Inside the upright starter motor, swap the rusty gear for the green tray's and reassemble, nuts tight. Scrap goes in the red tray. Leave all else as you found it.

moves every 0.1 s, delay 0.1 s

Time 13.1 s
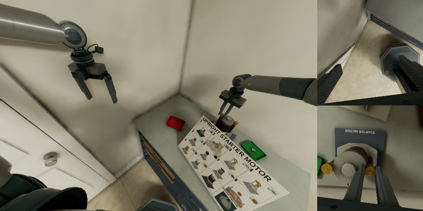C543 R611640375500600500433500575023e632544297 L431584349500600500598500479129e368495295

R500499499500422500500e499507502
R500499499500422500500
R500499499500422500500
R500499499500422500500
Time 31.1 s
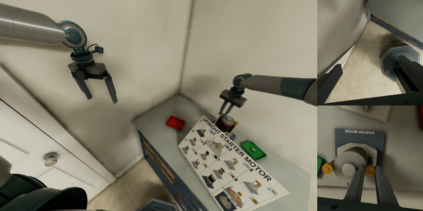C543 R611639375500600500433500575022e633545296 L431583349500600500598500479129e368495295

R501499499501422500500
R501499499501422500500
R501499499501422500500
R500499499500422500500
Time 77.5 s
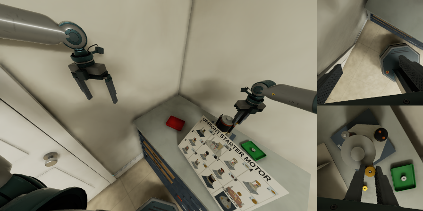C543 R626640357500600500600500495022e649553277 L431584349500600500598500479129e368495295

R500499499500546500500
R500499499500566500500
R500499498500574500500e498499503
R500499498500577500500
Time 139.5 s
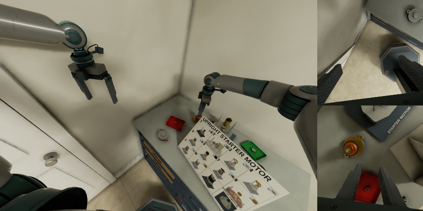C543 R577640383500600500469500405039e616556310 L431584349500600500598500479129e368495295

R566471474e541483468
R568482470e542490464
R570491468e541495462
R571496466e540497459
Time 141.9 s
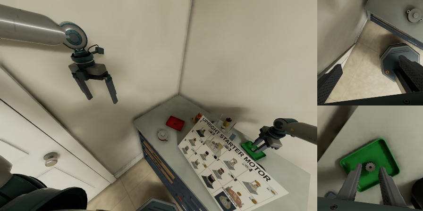C543 R666682333500600499469499405039e656571260 L431584350500600500598500479129e368495295

hold
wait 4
R498498500
hold
hold
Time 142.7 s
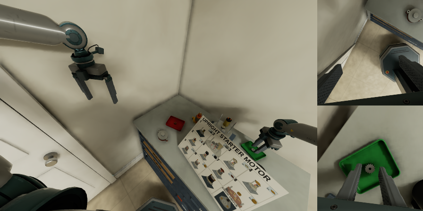C543 R666682333500600500469500405039e656572260 L431584350500600500598500479129e368495295

hold
hold
R500504499
R500509499
R500513498
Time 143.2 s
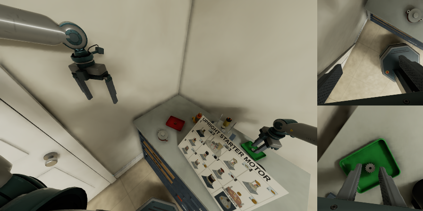C543 R666682333500600500469500405039e656572260 L431584350500600500598500479129e368495296

R499513498
R499509499
hold
hold
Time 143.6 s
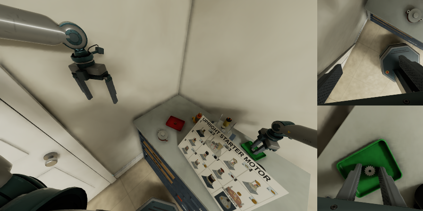C543 R666686333500600500469500405039e655574261 L431584350500600500598500479129e368495295

hold
R499499499500500500461
hold
hold
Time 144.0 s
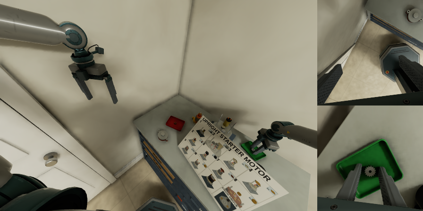C543 R666687333500600500469500405033e655575261 L431584350500600500598500479129e368495295

hold
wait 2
R500487499
R499473499
R498459501
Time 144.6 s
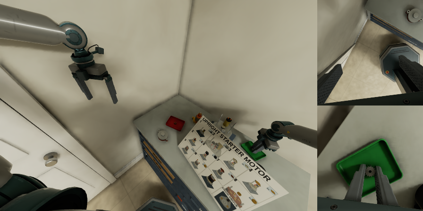C543 R666686333500600499469500405021e655574261 L431584350500600500598500479129e368495295

R494450502
R487444507
R480439512e503472501
R475436515
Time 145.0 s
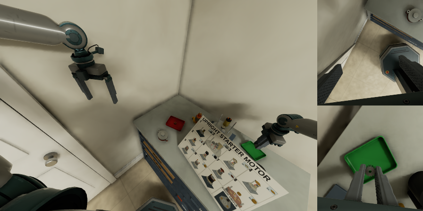C543 R664671335500600500469500405021e658568258 L431584350500600500598500479129e368495296

R472435517
R471435517
R470435518
R468437519
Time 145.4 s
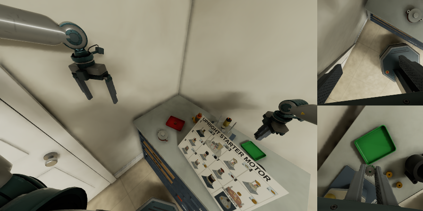C543 R656651340500600500469500405021e659559258 L431584350500600500598500479129e368495295

R464441522
R457453527e486479530
R449467532
R444481536
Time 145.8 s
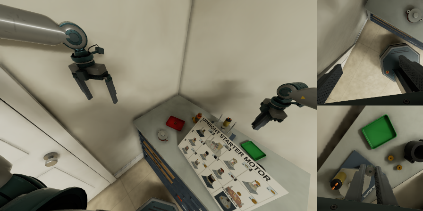C543 R645634348500600500469500405021e657552263 L431584350500600500598500479129e368495296

R441491538
R440498538
R441502536
R448504531 L500499498
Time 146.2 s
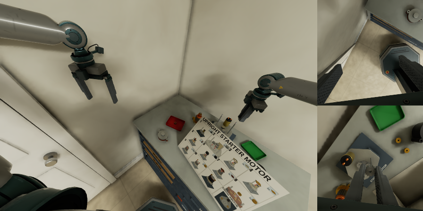C543 R627631359500600499469499405021e649549276 L431584349500600500598500479129e368495295

R459504525
R474503515e483500521
hold
R495500502
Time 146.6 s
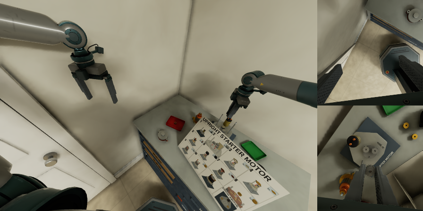C543 R615632367500600499469499405021e642550287 L431584349500600500598500479129e368495295

hold
hold
hold
R500508499
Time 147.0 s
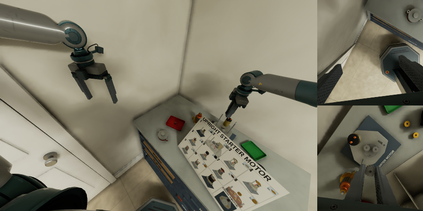C543 R614632368500600500469500405021e641549288 L431583349500600500598500479129e368495295

R500519499
R500534498
R500545498
R500553498501500500500
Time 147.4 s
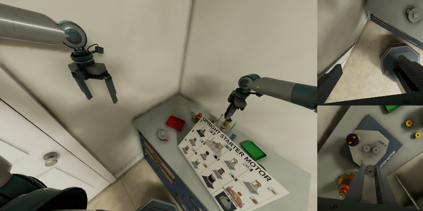C543 R614639368500600499469499405021e641552288 L431584349500600500598500479129e368495295

R500555499
R500552499
R500546499
R500536499
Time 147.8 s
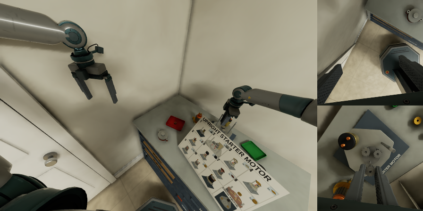C543 R614655368500600500469500405021e639561290 L431584349500600500598500479129e368495295

R500528498
R500519499
R500515498
R500511499
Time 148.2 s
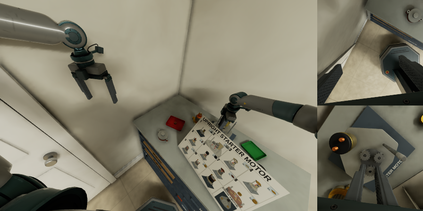C543 R614665367500600500469500405021e638566291 L431584349500600500598500479129e368495295

R499510499
R500507499
hold
hold
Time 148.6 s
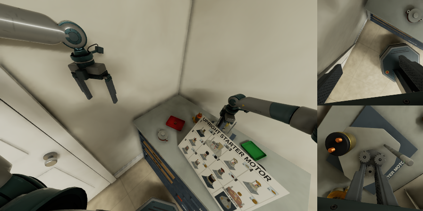C543 R614668368500600500469500405021e637568291 L431584349500600500598500479129e368495295

hold
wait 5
R501499498500500500510
hold
hold
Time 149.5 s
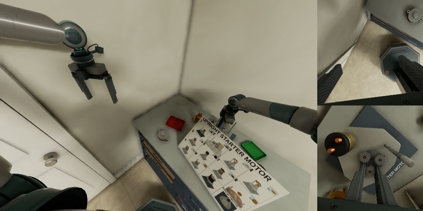C543 R614668368500600500469500405027e637569291 L431584349500600500598500479129e368495295

R500499499
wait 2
R500487499
R500474499
R500460499e504477499
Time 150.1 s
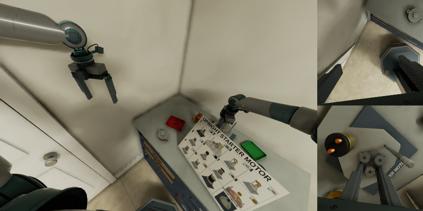C543 R614668367500600500469500405031e637569291 L431584349500600500598500479129e368495295

R499453498
R500449498
R500448498
R500447499
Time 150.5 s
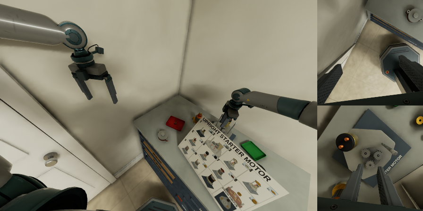C543 R614655368500600500469500405031e639561290 L431584349500600500598500479129e368495295

R499447500500500500506
R497448502
R493452507499499500540
R481466520499499500537
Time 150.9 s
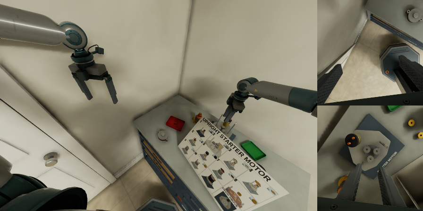C543 R614639368500600500469500405037e641554288 L431584349500600500598500479129e368495295

R468481535500498500525
R458496547500497500500
R454507551500497500500
R457521549500496500500
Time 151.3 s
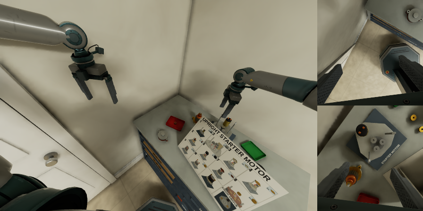C543 R607631377500600500470500405092e633551297 L431584349500600500598500479129e368495296

R462534543
R469548535501497500500
R476555527501497500500
R482552520501497499500
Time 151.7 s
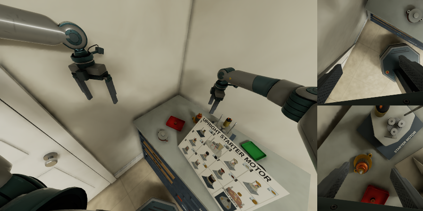C543 R594640391499600499474499404092e616557310 L431584349500600500598500479129e368495295

R488542514
R493526508
R497513503501499500500
hold
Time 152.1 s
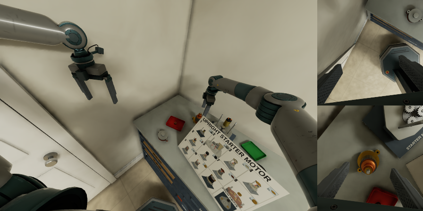C543 R589654397500600499476499403092e605567315 L431584349500600500598500479129e368495295

hold
hold
hold
R495508500
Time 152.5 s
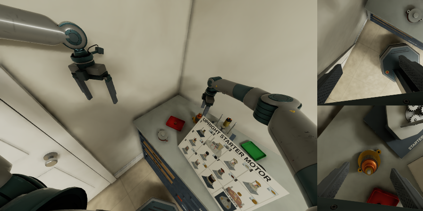C543 R589655397500600499477499403092e604568316 L431584349500600500598500479129e368495295

R490518502
R489532501
R493543500
R497551499
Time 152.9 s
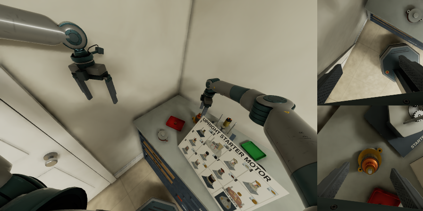C543 R586660398500600499477499403092e601571317 L431584349500600500598500479129e368495295

R499555498
R501550498
R501543498
R500534498e458528503
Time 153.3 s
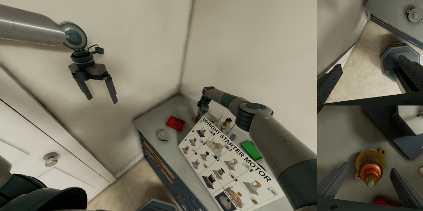C543 R586676398499600499477499403092e591582318 L431584349500600500598500479129e368495295

R500526497e450525504
R500517496e456519503
Re466512502
hold
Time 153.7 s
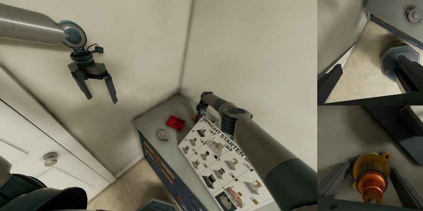C543 R586685399499600499477499403092e578589319 L431583349500600500598500479129e368495295

hold
hold
R501498496501500500460
R500498496501500500460
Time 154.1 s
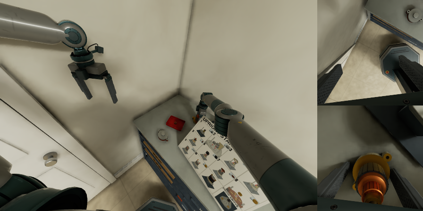C543 R586686399500600500477499403092e574590319 L431583349500600500598500479129e368494295

R500498496501500500460
R500498496500500500490e501499499
R500498496500500500490e502499499
R500498496501500500490e503500500
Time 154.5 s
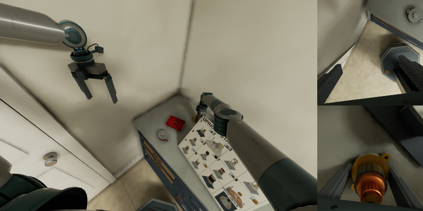C543 R586686399500600500477500403077e573590319 L431583349500600500598500479129e368495295

Re501500500
hold
hold
hold
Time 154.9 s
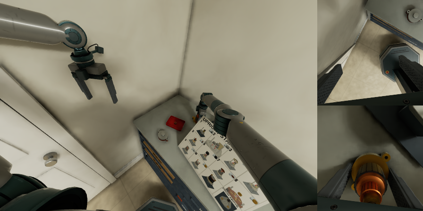C543 R586687399500600500477500403077e573590319 L431584349500600500598500479129e368495295

hold
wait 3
R500490497e528492499
R500482497e543485498
R501473497e550477498
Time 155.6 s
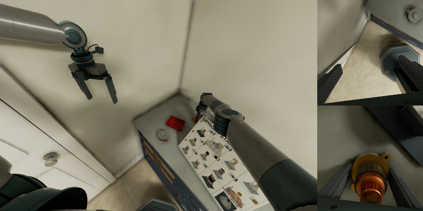C543 R586687399500600500477500403077e575590319 L431584349500600500598500479129e368495295

R501463495e543473499
R501456494e534473500
R500453495e526474500
R502451495500500500500e523473500
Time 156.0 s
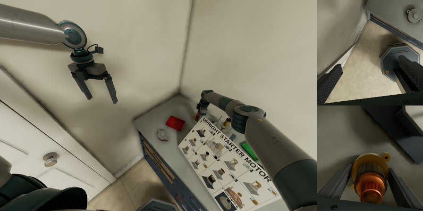C543 R586680398500600500477500403077e591583317 L431584349500600500598500479129e368495294

R504448493e525469499
R508442491e529464496
R511435489e530460495
R513431487e530459492
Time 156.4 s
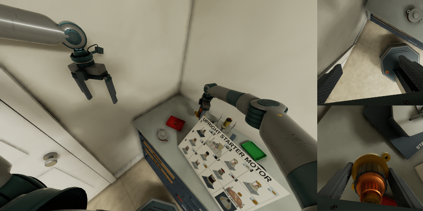C543 R587665397500600500477500403077e601573315 L431584349500600500598500479129e368495294

R514430486e527459491
R515431484
R519434481
R526443474
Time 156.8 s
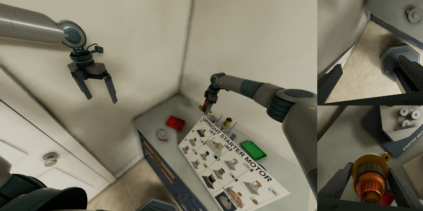C543 R590645394500600500477500403077e612559312 L431583349500600500598500479129e368495294

R535457467
R543472459
R548484455
R550491453
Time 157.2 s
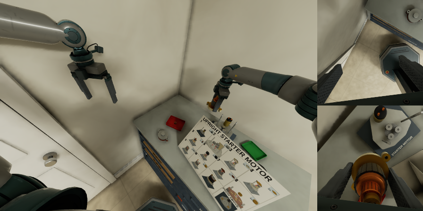C543 R600631385500600500477500403077e625550303 L431583349500600500598500479129e368495294

R550495453
R545496457
R537496464
R526496473
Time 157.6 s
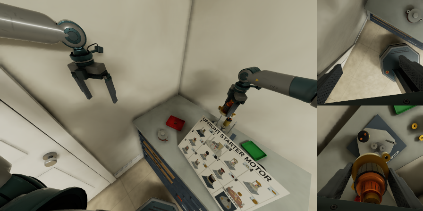C543 R615630371500600500477500403077e639549290 L431583349500600500598500479129e367495294

hold
R506496492
hold
hold
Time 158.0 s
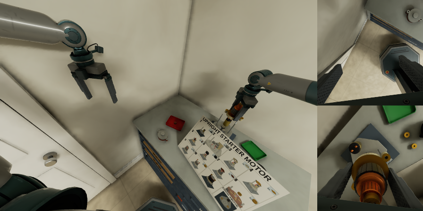C543 R621630365500600500477500403077e644549284 L431583349500600500598500479129e367495295

hold
hold
hold
hold
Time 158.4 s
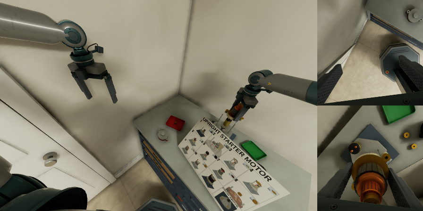C543 R622630365500600500477500403077e644549283 L431583349500600500598500479129e368494294

R498495498
hold
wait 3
R494498500
R490502501500499500500e493501510
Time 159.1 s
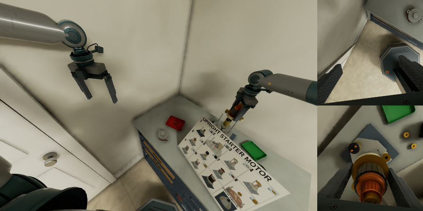C543 R621630365500600500477500403077e644549283 L431583349500600500598500479129e368495294

R489506501e493504510
R492509500e494503508
R496511499
R499512498
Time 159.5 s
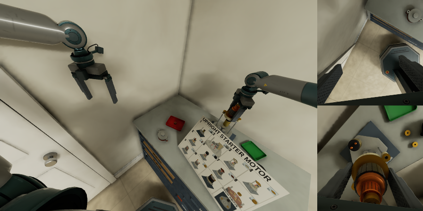C543 R619633366500600500478500403077e643550285 L431584349500600500598500479129e368495295

R500511498
R500511498
R499510498
R499508499
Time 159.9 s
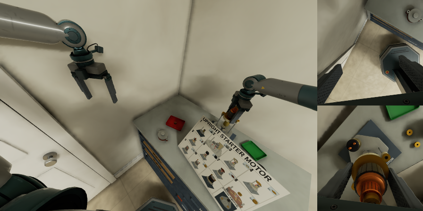C543 R619637366500600500478500403077e643552285 L431583349500600500598500479129e367494294

hold
hold
hold
R499496498
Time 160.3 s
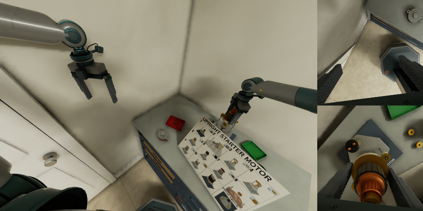C543 R618640366500600500478500403077e643553285 L431583349500600500598500479129e368494294

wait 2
R499500498500501500500
R499505498
R499509499
R499509499
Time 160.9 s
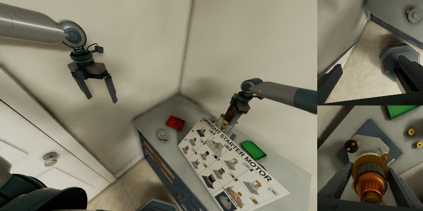C543 R618642365500600500477500403077e643554286 L431583349500600500598500479129e368494294

R499505499
hold
hold
hold
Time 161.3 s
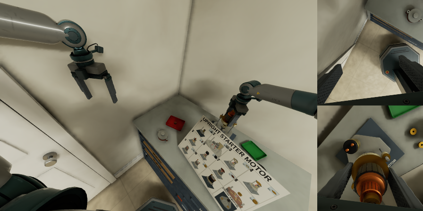C543 R618645366500600500477500403077e642556286 L431583349500600500598500479129e368494294

hold
R499505498
R499515498
R499524499
R500529499
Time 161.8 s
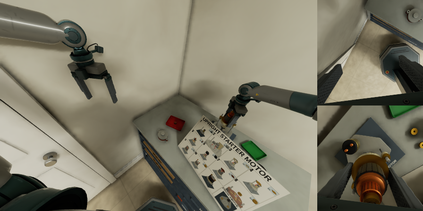C543 R618648366500600500477500403077e642557286 L431583349500600500598500479129e368495294

R500530499
R500530498
R500526499
R499522498
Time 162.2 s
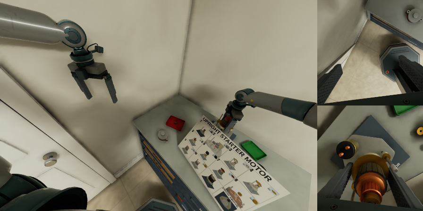C543 R618659366500600499477499403077e641562287 L431583349500600500598500479129e368494294

R499518499
R499515498
R499512499
R499510499
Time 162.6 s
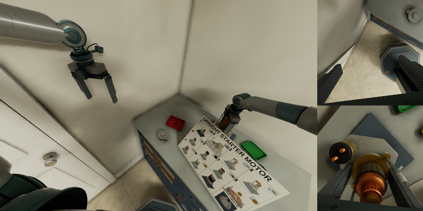C543 R618666366500600500477500403077e639567288 L431583349500600500598500479129e368494294

R500506499
R500502498
hold
hold
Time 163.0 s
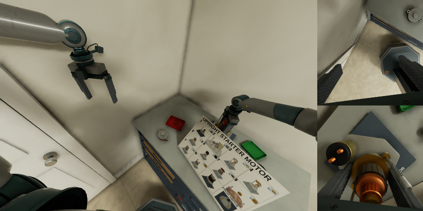C543 R619668366500600500477500403077e639569289 L431583349500600500598500479129e368495295

hold
hold
R500496499
hold
hold
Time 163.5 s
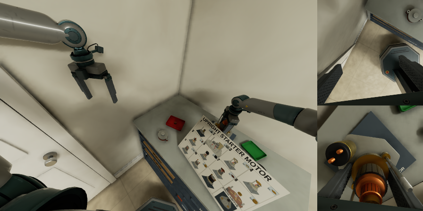C543 R619668366500600500477500403077e639569289 L431583349500600500598500479129e368495295

hold
hold
R500498498500500500511
R500501498
hold
